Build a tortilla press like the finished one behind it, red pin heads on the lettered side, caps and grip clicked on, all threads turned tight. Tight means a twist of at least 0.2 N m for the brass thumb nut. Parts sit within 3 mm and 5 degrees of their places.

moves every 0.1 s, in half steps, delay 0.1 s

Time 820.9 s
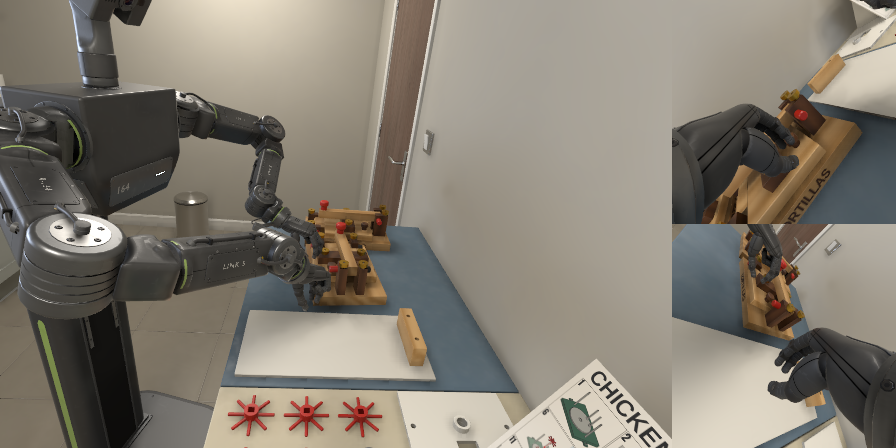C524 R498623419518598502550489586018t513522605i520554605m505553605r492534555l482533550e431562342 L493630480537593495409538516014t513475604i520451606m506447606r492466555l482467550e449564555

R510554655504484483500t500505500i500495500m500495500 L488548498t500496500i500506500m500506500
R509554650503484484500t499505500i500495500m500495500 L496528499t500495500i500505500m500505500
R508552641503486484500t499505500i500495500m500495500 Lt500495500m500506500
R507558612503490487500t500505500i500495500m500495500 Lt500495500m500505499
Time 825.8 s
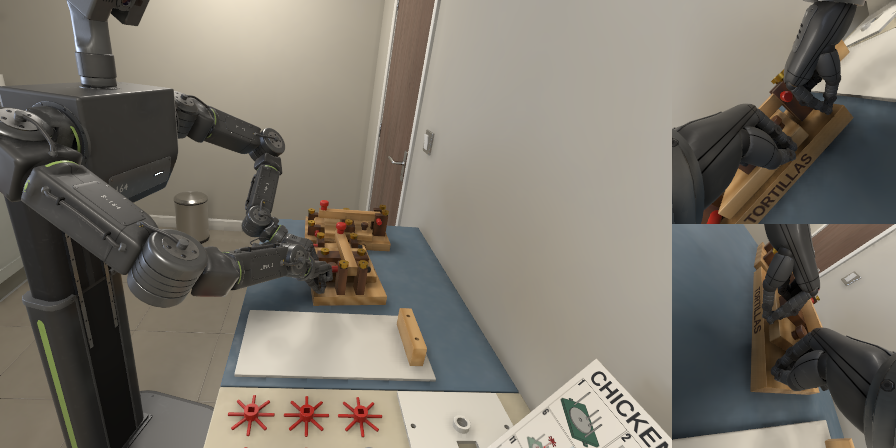C524 R502644459532594509536479591000t512538603i519540605m505541605r491536547l482535543e442583375 L494641480540591496409541511000t512467605i520460605m505461604r492466551l482466546e450573550

L504502501
hold
Rt502509496i499496498m500495497r500501499
Rt502501500i501500500m500499500
Rt502500499r500500501l501499501 Lt501496499
Rt501501499i501501500m499499500r500499502l501499502
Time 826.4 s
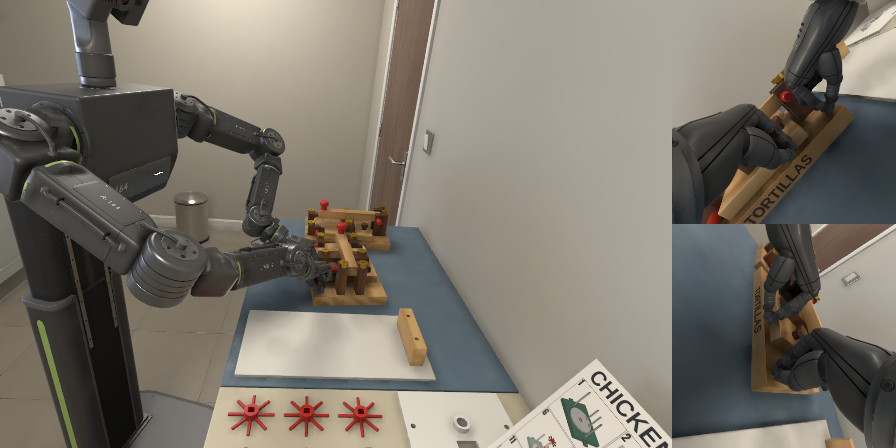C524 R502644459532594509536479591000t512537604i520540605m505542605r492537547l481535543e442583375 L495641480540591496409541511000t512467605i520460605m505461604r492466551l482466546e450573550

Rt502506497i500498499m499497498r500499503l501499503
Rt502512495i499496498m499494496r500499501l500500501 Lt500495498
Rt502513495i498495498m500494496r500500499l500500499
L504502501
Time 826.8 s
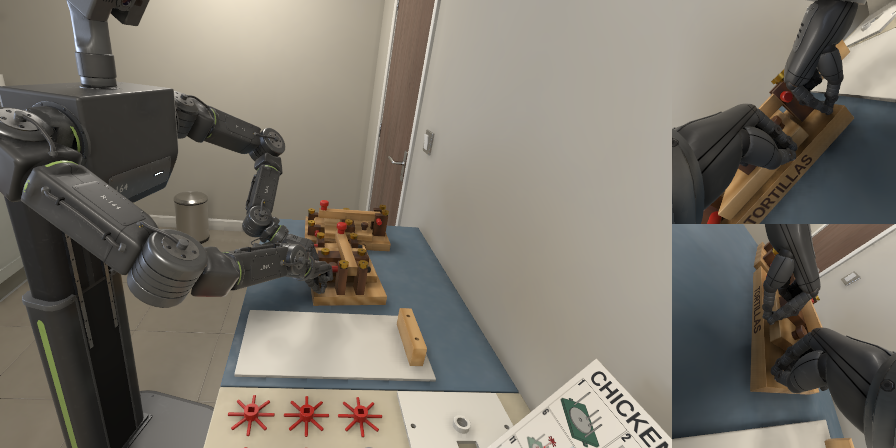C524 R502644459532594509536479591000t512538602i520540604m504541604r492535549l482534545e442583375 L495641480540591496409541511000t513467604i520460605m505461604r492466551l482466546e450573550

Ri498495498m501494497l500501499
Rr500501499l500501499
hold
Rt501503499i500498500m499498499r500501498l500501498
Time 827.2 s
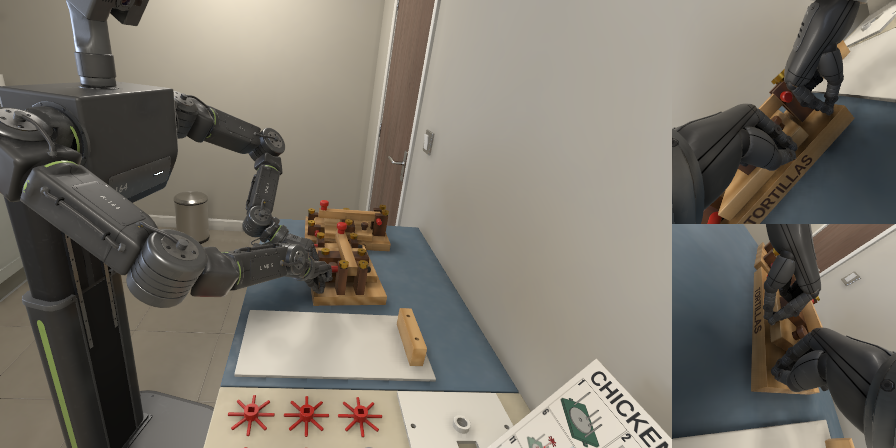C524 R502644459532594509536479591000t512539603i519540605m506541605r492536548l481535543e442583375 L495641480540591496409541511000t512467604i520460605m505461603r492466551l482466546e450573550

Rt501500500i501500500m499500500r499500500l501500500
Ri501501500m499500500r500499502l501499502
Rt501503499i501500500m499498499r500499503
Rt502508497i499497499m499495498l500499502 Lt501496499
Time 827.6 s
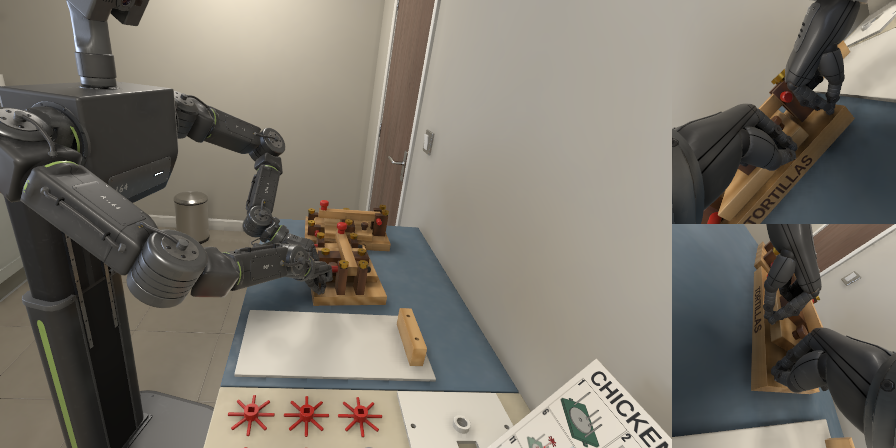C524 R502644459532594509536479591000t512537603i519539605m505542605r492536548l482535544e442583375 L495641480540591496409541511000t512467604i520460605m505461603r492466551l482466546e450573550

R498524493t503512495i499496498m500493496r499500500 L502500501
R498508493r500500499l500501499 L490486500t500501499i501495501m500493502r500500501l501501500
R498488490t503511496i498495498r500501498 L478466498t500513500i502484502m501481503r500500502l501501502
R496464476497502503500 L474432500t500521500i500474501m501478502r500501504
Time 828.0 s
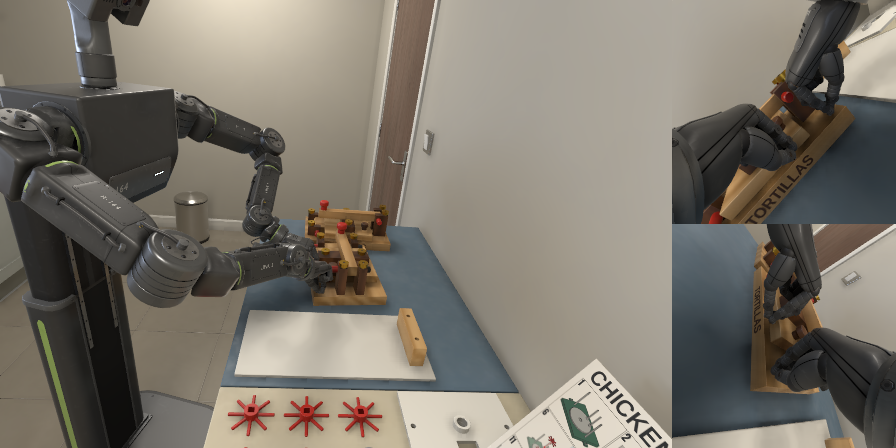C524 R502644459531595509536480591000t512539602i520541605m505541605r491536549l482535544e442583375 L494640480540591496409540511000t513468604i520459605m505457605r492466552l482466547e450573550

R494438457499504504500l500500499 L481400508500500503500t500520500i501478499m500478500l500500503
R489426419499508507500i498493497r500500499 L503376531502502510500t500512500i499485498
R483432385498512512500 L529370560503504518500t500504500i499494499m499494499
R482440361497514513500t502507497i499495498m500495497 L557394591506506528500
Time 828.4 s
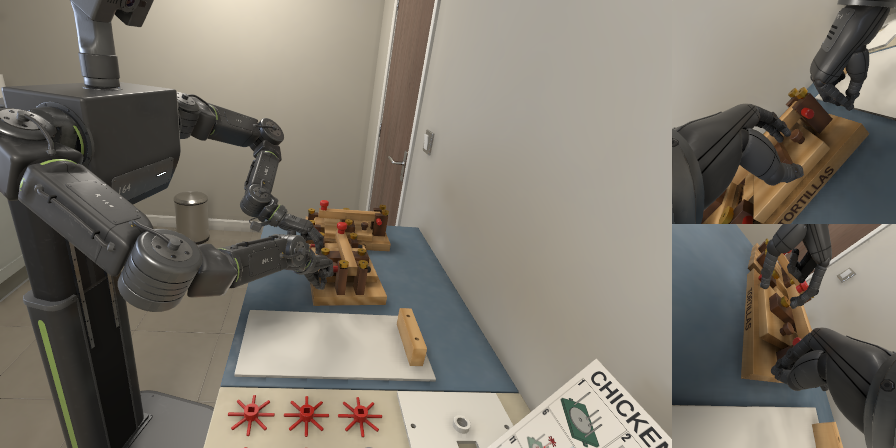C524 R501635451529596507539482590000t512540603i520541605m505541605r491536547l481535543e442579368 L493625483537593496408537511043t513489604i521434605m506433605r492467555l482467550e447567556

R484442352497514516500t500499500i500499500m500499500e462432392 L577428617505508535500
R485444348497514516500r500500501l501500501e452428394 L587462631504508539500
R485444348497514516500i500499500m499500500r500499502l501499502 L589480632503508541500
R483444347497514516500t500500499r500499503 L579492619502508535500
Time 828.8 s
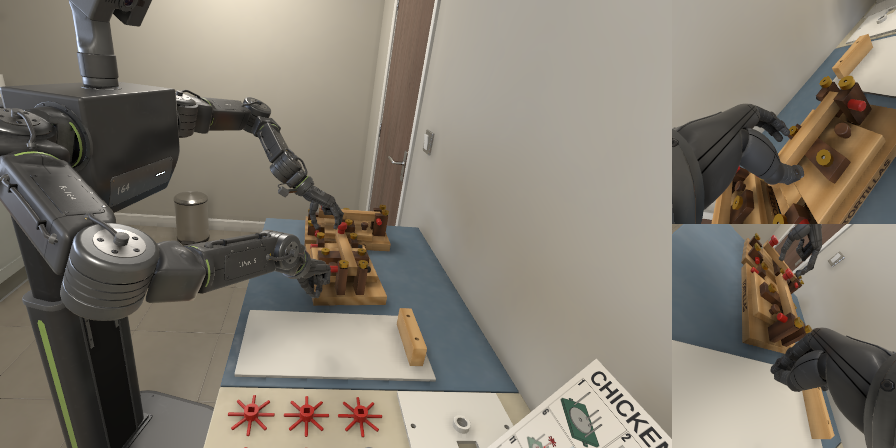C524 R498625427522598504547486587000t512538603i520542605m505542606r492536548l482535543e436569350 L505614501518598499403518516044t513489604i520433605m505433605r492467555l482467550e436553566

R483444347497514516500l500499502 L565498597502506530500
R483444347497514516500 L542508565502504520500
R483444347499514517500 L522516536
R483444347499514517500 L509516515
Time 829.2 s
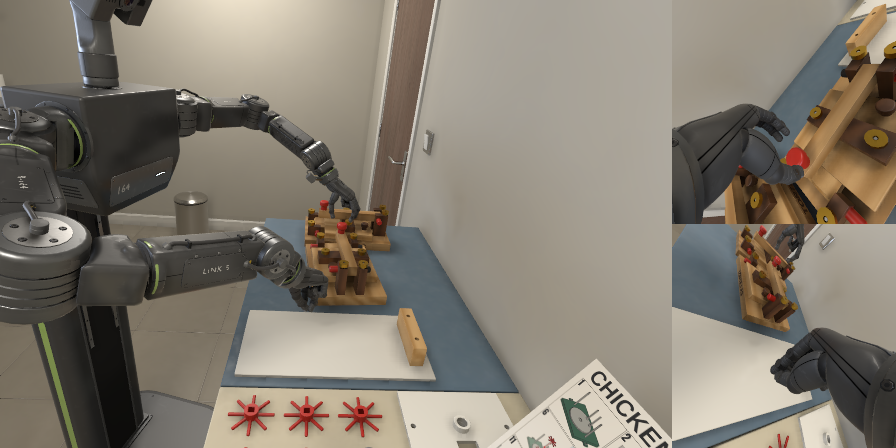C524 R496617402514599501555492583000t512537602i521541605m504542605r492535550l482534546e424560336 L516614517501600499402501520044t513489604i520433605m505433605r492467555l482467550e434550567

R482444348497516516500e431462451 L499512504502500501500
R483446354499514514500r500500501e441468462 L497504500
R485448364499514514500e452468471
R488456382498512512500i500501500
